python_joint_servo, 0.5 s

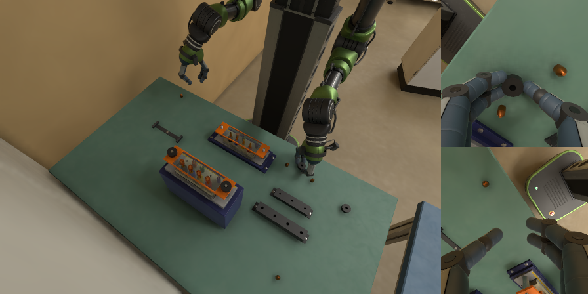R joints -6 -35 142 -23 -75 -144, 296 -241 127, 0 0 -100, -86 51 0, 30, tips 0 -24 146, 12 23 147, -12 23 147. L joints 4 -25 119 -24 -63 -140, 352 276 19, -2 -1 -100, 77 63 -2, 20, tips 0 19 145, 12 -18 147, -12 -19 147. Torso joints 731. Base. Camera 825 255 763, -43 -31 -85, -56 83 -2
right.servo_j([-0.097, -0.604, 2.483, -0.403, -1.304, -2.519])
right.gripper.move(0.030)
right.move_thumb(0.000, -0.024, 0.146)
right.move_index(0.012, 0.023, 0.147)
right.move_middle(-0.012, 0.023, 0.147)
left.servo_j([0.063, -0.430, 2.075, -0.419, -1.108, -2.436])
left.gripper.move(0.020)
left.move_thumb(0.000, 0.019, 0.145)
left.move_index(0.012, -0.018, 0.147)
left.move_middle(-0.012, -0.019, 0.147)
torso.move(0.731)
base.move(0.000, 0.000, 0.000)

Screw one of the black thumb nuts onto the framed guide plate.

right.move_thumb(0.000, -0.024, 0.145)
right.move_middle(-0.012, 0.024, 0.147)
left.servo_j([-0.195, -0.388, 2.244, -0.433, -1.344, -2.437])
left.gripper.move(0.004)
left.move_thumb(0.000, 0.008, 0.141)
left.move_index(0.012, -0.009, 0.144)
left.move_middle(-0.012, -0.010, 0.143)
